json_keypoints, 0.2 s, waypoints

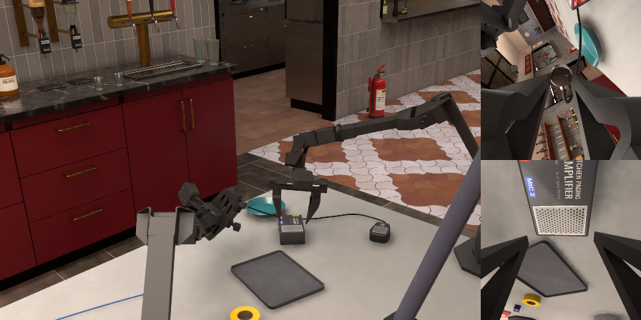R 453 -154 73, -10 23 -97, -60 -79 -13, 66. L 554 -55 109, 39 -91 -15, 43 32 -85, 20. Camera -472 681 724, 75 -55 -36, -60 -80 -4
{"right": {"points": [465.3, -182.2, 188.8, 478.9, -120.2, 78.3, 427.1, -188.0, 67.3]}, "left": {"points": [507.3, 54.6, 126.2, 562.3, -48.3, 91.5, 545.1, -61.1, 125.6]}}

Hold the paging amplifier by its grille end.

{"right": {"points": [467.0, -182.4, 179.0, 480.3, -121.2, 68.0, 428.9, -189.3, 57.6]}, "left": {"points": [508.7, 55.4, 125.2, 560.7, -49.7, 95.2, 547.5, -59.1, 120.7]}}
